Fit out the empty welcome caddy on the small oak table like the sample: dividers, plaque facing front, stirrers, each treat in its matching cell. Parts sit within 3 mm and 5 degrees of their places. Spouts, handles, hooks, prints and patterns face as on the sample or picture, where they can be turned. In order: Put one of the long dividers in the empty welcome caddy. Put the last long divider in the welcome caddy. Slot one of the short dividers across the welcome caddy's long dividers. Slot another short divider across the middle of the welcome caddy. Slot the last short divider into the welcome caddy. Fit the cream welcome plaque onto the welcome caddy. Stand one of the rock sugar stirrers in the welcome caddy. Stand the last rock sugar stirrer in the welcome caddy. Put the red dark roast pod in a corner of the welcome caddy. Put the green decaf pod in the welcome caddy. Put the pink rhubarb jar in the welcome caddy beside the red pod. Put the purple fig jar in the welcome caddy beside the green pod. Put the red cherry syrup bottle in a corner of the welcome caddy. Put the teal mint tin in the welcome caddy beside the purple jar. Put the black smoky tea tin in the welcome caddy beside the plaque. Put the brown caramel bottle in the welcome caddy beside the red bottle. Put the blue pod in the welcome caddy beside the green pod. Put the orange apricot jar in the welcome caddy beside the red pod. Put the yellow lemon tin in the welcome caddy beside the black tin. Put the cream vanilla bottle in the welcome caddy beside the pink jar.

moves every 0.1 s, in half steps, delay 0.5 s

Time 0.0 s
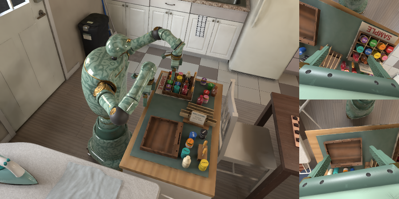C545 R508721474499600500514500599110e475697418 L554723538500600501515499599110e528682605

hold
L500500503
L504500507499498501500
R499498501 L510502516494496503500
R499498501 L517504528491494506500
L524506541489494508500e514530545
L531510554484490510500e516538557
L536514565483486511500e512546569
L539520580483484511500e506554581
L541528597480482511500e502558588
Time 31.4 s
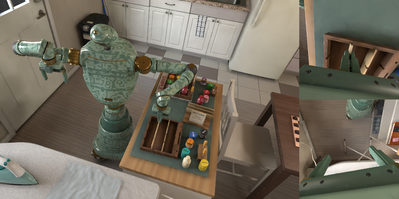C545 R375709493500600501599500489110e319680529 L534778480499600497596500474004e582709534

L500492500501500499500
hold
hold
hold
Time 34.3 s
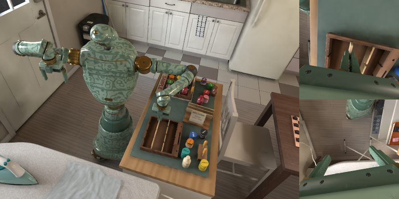C545 R375709493500600501599500489110e319680529 L534775479500600502596500474004e581711532

L500504500
L500512500
L500518500
L501524501501500499500
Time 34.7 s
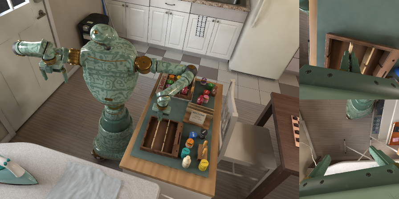C545 R375709493500600501599500489110e319680529 L534776480500600502596500474004e581711532

L501522501
L501520501
hold
hold
hold
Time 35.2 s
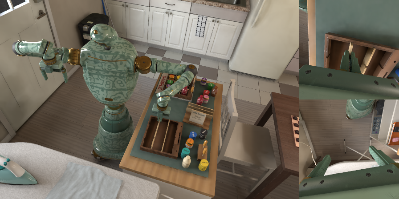C545 R375709493500600501599500489110e319680529 L534778480499600499596500474004e582710533

L500504500504500499500
L500500500500500500500
L500496500
L501490501503500500500
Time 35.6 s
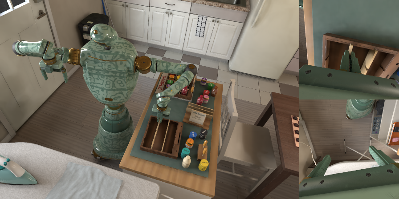C545 R375709493500600501599500489110e319680529 L534780480499600498596500474004e582710534

L500484503
L499484501503500500500
L499484501504500499500
L499484499504500499500
L500484497
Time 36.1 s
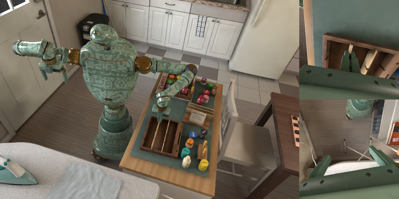C545 R375709493500600501599500489110e319680529 L534779480499600498596500474004e582710534

L501486499501500499500
L501490501
L499494501503500500500
L499496501
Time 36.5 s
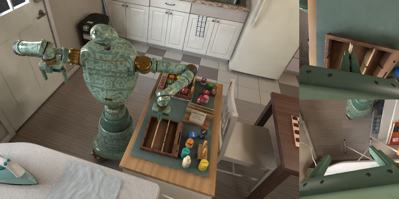C545 R375709493500600501599500489110e319680529 L534776480500600501596500474004e581710533

hold
hold
L501500501501500499500
L501500501503500497500
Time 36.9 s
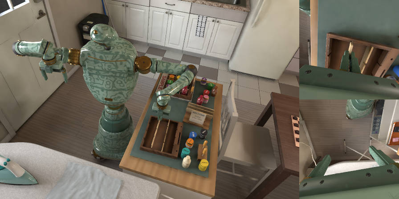C545 R375709493500600501599500489110e319680529 L534774480501600502596500474004e581710532

L500500503504500499500
hold
L500498500501500499500
L500498500501500499500
L500500500501498499500
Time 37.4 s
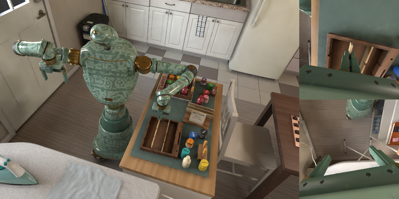C545 R375709493500600501599500489110e319680529 L534774480501600504596500474004e581711531

hold
L501500501500498500500
hold
hold
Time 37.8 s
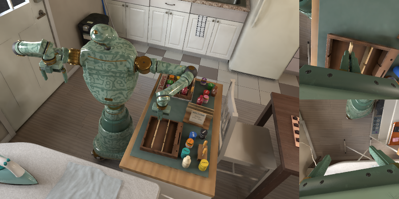C545 R375709493500600501599500489110e319680529 L534774480502600506596500474004e581712530

L500500500503500500500
L500500500503502500500
hold
L497498500500502500500
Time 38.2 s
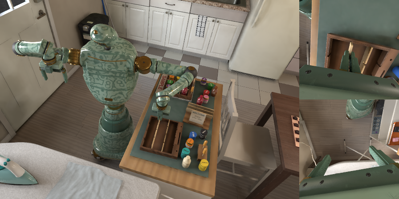C545 R375709493500600501599500489110e319680529 L534774480502600506597499475004e581712530

L497498500500502500500
hold
L501500501500498500500
L501500501
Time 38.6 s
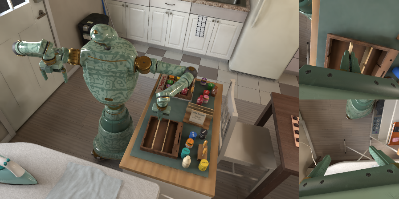C545 R375709493500600501599500489110e319680529 L534774480502600508597500474004e581712530

L501500501501498499500
L500500500
L500500500503500500500
hold
